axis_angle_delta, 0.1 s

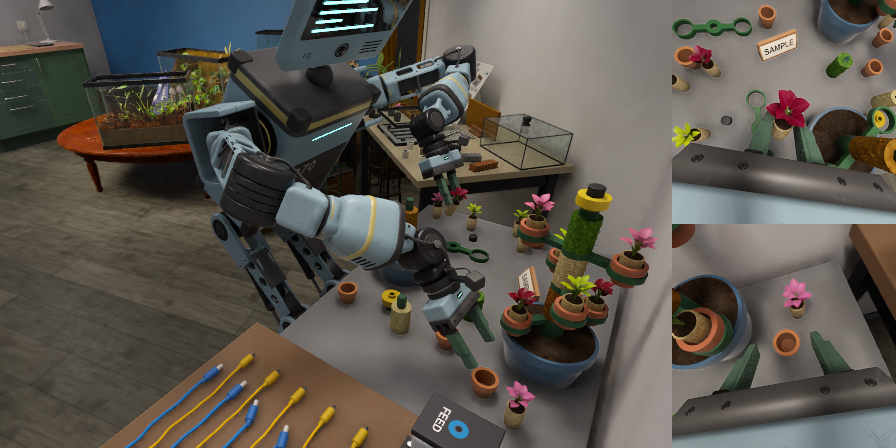R 689 -254 802, 65 -4 -76, -5 -100 1, 69. L 470 135 881, 53 -19 -82, -33 -94 0, 28. Base. Camera 800 -826 1373, -52 69 -50, 81 59 -2

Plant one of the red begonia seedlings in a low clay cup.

right position: 0.0 0.0 -0.1
left position: -1.0 -1.0 0.7; rotation: -0.05 -0.05 -1.00 9.5; gripper: 2.8
base: 0.0 0.0 0.0
